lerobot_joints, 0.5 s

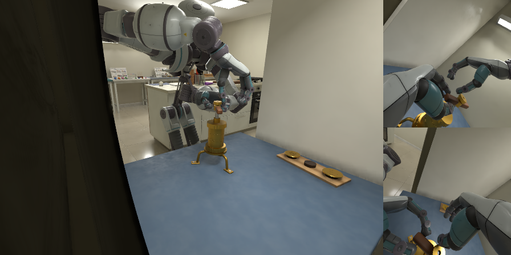R joints -35 108 50 100 124 -53 -42, 664 -405 270, 0 0 -100, 55 83 0, 48, tips 26 24 154, 34 92 155, 9 92 155. L joints 66 -10 -84 97 -34 -93 157, 590 -414 233, 69 -71 -17, -72 -70 0, 25, tips 21 -35 153, 30 -80 155, 6 -81 154. Torso joints 509. Base. Camera 1041 -1027 398, -65 68 -33, 72 69 1
{"right_j1.pos": -35.1, "right_j2.pos": 108.1, "right_j3.pos": 49.6, "right_j4.pos": 100.0, "right_j5.pos": 123.6, "right_j6.pos": -52.8, "right_j7.pos": -42.4, "right_grip.pos": 40, "right_thumb_x.pos": 25.7, "right_thumb_y.pos": 24.0, "right_thumb_z.pos": 153.5, "right_index_x.pos": 33.6, "right_index_y.pos": 92.3, "right_index_z.pos": 154.5, "right_middle_x.pos": 9.2, "right_middle_y.pos": 92.0, "right_middle_z.pos": 154.7, "left_j1.pos": 66.2, "left_j2.pos": -10.2, "left_j3.pos": -83.6, "left_j4.pos": 97.4, "left_j5.pos": -34.1, "left_j6.pos": -92.7, "left_j7.pos": 157.2, "left_grip.pos": 21, "left_thumb_x.pos": 21.5, "left_thumb_y.pos": -35.3, "left_thumb_z.pos": 153.1, "left_index_x.pos": 29.7, "left_index_y.pos": -80.5, "left_index_z.pos": 154.9, "left_middle_x.pos": 6.0, "left_middle_y.pos": -80.7, "left_middle_z.pos": 154.2, "t1.pos": 508.8, "forward.pos": 0.0, "left.pos": 0.0, "turn_left.pos": 0.0}

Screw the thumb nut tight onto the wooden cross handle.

{"right_j1.pos": -34.5, "right_j2.pos": 103.4, "right_j3.pos": 50.9, "right_j4.pos": 99.9, "right_j5.pos": 123.9, "right_j6.pos": -58.3, "right_j7.pos": -47.9, "right_grip.pos": 41, "right_thumb_x.pos": 21.8, "right_thumb_y.pos": 22.5, "right_thumb_z.pos": 153.7, "right_index_x.pos": 33.6, "right_index_y.pos": 91.7, "right_index_z.pos": 154.3, "right_middle_x.pos": 9.2, "right_middle_y.pos": 91.5, "right_middle_z.pos": 154.2, "left_j1.pos": 66.3, "left_j2.pos": -10.1, "left_j3.pos": -83.5, "left_j4.pos": 97.6, "left_j5.pos": -34.0, "left_j6.pos": -92.6, "left_j7.pos": 157.2, "left_grip.pos": 21, "left_thumb_x.pos": 21.7, "left_thumb_y.pos": -34.4, "left_thumb_z.pos": 153.4, "left_index_x.pos": 29.7, "left_index_y.pos": -80.5, "left_index_z.pos": 154.9, "left_middle_x.pos": 6.0, "left_middle_y.pos": -80.3, "left_middle_z.pos": 153.9, "t1.pos": 508.5, "forward.pos": 0.0, "left.pos": -0.4, "turn_left.pos": -0.1}
